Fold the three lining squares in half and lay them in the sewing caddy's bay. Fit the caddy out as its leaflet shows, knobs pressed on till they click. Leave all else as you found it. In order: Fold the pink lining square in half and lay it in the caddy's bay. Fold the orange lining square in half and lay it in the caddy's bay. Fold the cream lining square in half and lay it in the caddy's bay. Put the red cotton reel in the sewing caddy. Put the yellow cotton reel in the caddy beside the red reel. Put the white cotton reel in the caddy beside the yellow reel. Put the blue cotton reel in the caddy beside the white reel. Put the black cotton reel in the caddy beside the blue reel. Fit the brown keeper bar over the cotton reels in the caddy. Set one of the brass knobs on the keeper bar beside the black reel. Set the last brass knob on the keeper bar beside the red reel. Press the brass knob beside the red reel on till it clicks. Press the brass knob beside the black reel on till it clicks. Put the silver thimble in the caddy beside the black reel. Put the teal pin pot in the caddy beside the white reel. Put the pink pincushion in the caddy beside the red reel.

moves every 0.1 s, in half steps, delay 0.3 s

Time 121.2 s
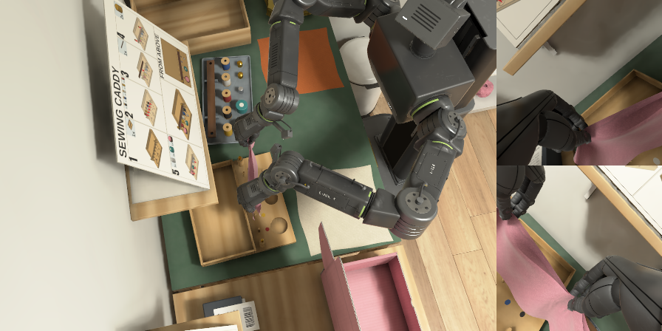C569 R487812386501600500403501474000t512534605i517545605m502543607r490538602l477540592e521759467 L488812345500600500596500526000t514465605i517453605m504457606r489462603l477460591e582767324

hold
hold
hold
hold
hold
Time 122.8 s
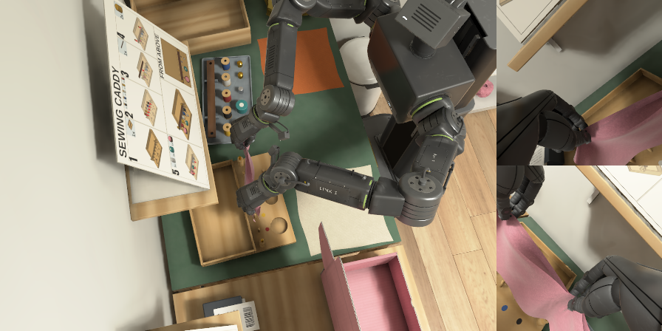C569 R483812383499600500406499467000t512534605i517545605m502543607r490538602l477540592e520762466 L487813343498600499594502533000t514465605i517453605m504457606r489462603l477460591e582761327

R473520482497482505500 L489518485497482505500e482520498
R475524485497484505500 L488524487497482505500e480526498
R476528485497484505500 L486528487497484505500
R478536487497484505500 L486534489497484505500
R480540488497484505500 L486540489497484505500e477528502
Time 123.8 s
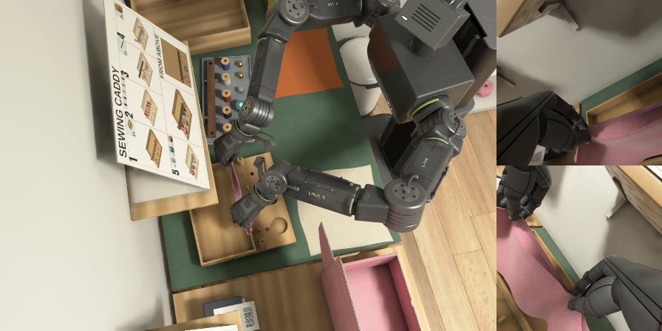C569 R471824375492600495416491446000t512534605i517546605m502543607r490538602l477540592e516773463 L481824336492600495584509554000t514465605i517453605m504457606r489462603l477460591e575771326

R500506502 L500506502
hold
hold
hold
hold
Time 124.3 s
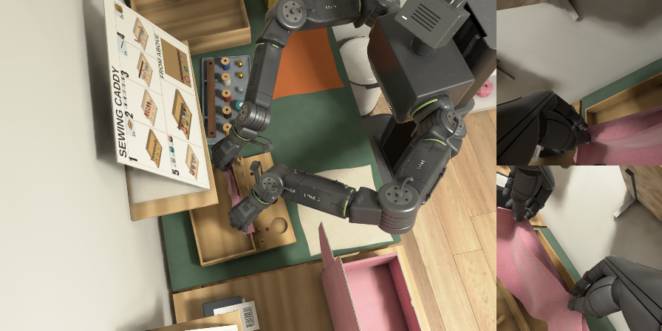C569 R470828374491599494418490443000t512534605i517546605m502543607r490538602l477540592e515775462 L480828335491599494582510557000t514465605i517453605m504457606r489462603l477460591e574773326

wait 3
R500500502 L500500502500498500500
R496504501498498502500 L496504499498496502500
R492508498497498504500 L492508498498494502500
R488514498497498504500 L488512498497492504500
R486518497495498505500 L486516497497490504500
R484522497495498505500 L483520494497490504500
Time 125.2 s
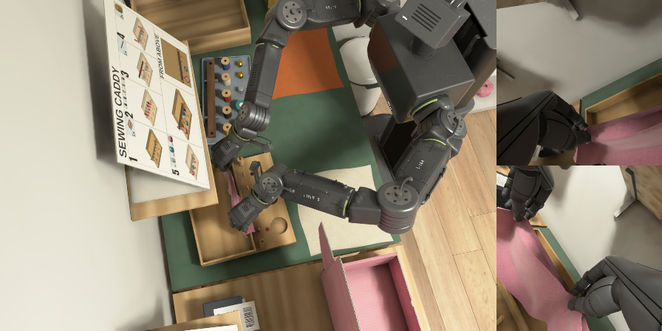C569 R469829374491599494419489443000t512534605i517546605m502543607r490538602l477540592e515776462 L479829335491599494581511558000t514465605i517453605m504457606r489462603l477460591e573773327

R480522496494498507500 L481522494495488505500
R480524496494498507500 L480524496495490505500
R478524496494498507500 L480524496495492505500
R480524496494498507500 L480524496497494504500
R480524496494500507500 L479524494497496504500
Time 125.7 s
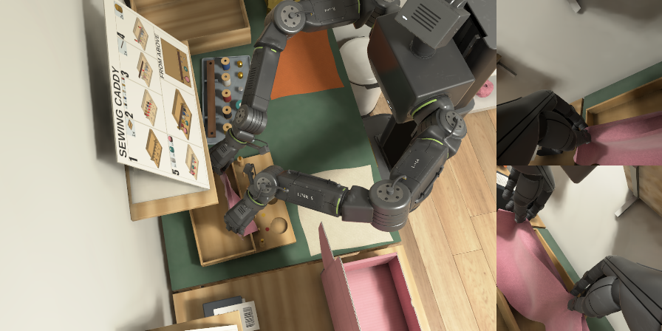C569 R466833373488599491420484442000t512534605i517546605m502543607r490539602l477540592e514780461 L475833333489599491576514563000t514465605i517453605m504456606r489462603l477460591e568775329

R480526496 L479526494497498504500
R481524494495500505500 L479524494495498505500
R480524496494500507500 L479526494
R480524496494500507500 L478526496495498505500
R482526498496500507500 L478526496
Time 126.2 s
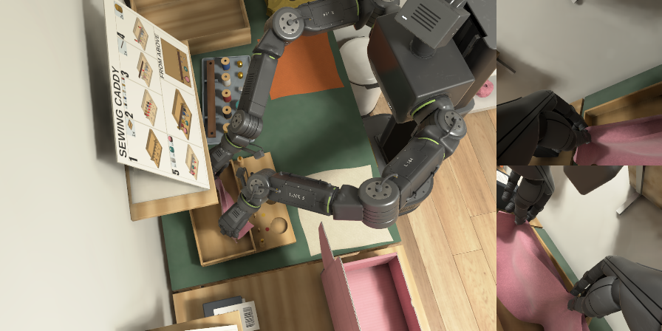C569 R461839371483598487421479442000t512534605i517546605m502543607r490538602l477540592e514784459 L471839332487598488574517565000t514465605i517453605m504456606r489462603l477460591e564779332

R482526496496500507500 L478524496497500505500
R482526496496500507500 L478526496497500505500
R482526496495500505500 L478524496
R480524498495500505500 L480526496497498504500e478534516
R480524498494500507500e502542488 L480526496497500504500e478534516
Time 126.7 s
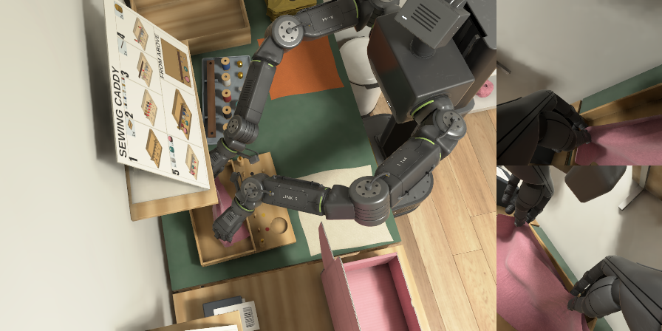C569 R456844370479597485422474443000t512534605i517546605m502543607r490538602l477540592e514790457 L466844330484598486573521566000t514465605i517453605m504456606r489462603l477460591e560784334

R480524498494502507500e502546488 L480528496495500503500e478536518
R482526496494502507500 L478526496
R482526498495502505500 L480526496497500504500
R482526498495502505500e508548481 L480526496497500504500
R482526498495502505500 L480524496497500504500
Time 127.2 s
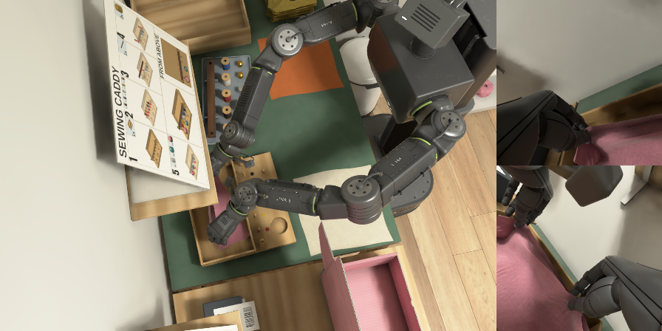C569 R452850368475595482423469444000t512534605i517546605m502543607r490538602l477540592e514797455 L461850329482597484572524565000t514465605i517453605m504456606r489462603l477460591e556790337

R484524499496502507500 L482524498
R488522500 L484520499497500504500
R492516500497500505500e511532488 L488516500
R493510503e508530491 L492510498
R497506504
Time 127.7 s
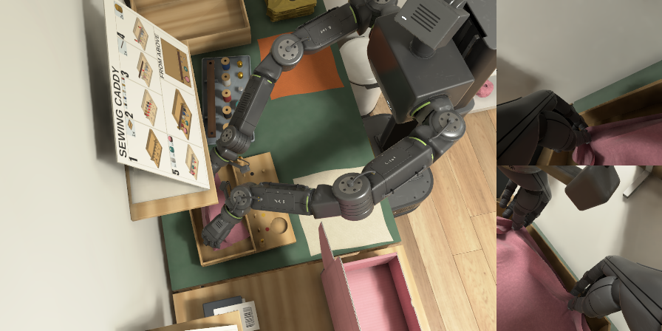C569 R447855367471593479424464446000t512534605i517546605m502543607r490538602l477540592e516804451 L456856328481596482571526565000t514465605i517453605m504456606r489462603l477460591e553795341

L500502502
hold
hold
hold
hold
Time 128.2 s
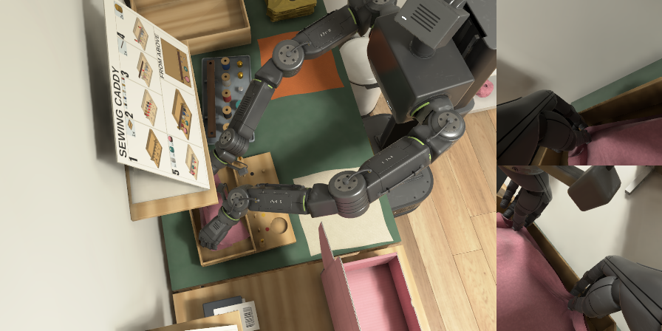C569 R446857367469593478425462446000t512534605i517546605m502543607r490538602l477540592e517808451 L454858327480596481571528565000t514465605i517453605m504456606r489462603l477460591e552797343

hold
R505498505
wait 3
Lt500486495r500499500
R505498505t501509497i500498499m501498498r499504500l499504501 L504498501t500492497i500502499m500501499r500495500l499496501
Rt500497499i500505500m501507499r499511501l498510501e500510500 L505498503t499504499i500496500m499493499r500488500l498490501
R507498506t500489500i500510500m501513499r500513500l499519501 Lt499512499i500491500m500488499r500486500l499485501
Rt500486500i500510500m501513499r500514500l500513500 L505498503t499514500i500490500m500488499r500486500
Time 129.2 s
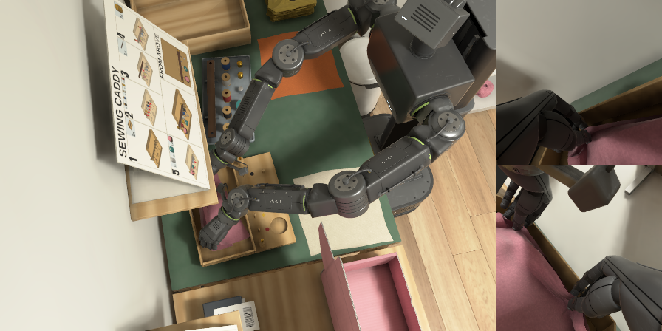C569 R446857367469593478425462446000t512534605i517546605m502543607r490539602l477540592e517808451 L454858327480596481571528565000t514465605i517453605m504456606r489461603l477460591e552797343

Rt500489500i500507500r501509499l501507499e502514502 Lt499511500i500493500m500492500l501492499
R507498504t500495500m500503500r500506500l501503499 L505498503i500498500m500497500l501495499
L505498503t500501500
hold
hold
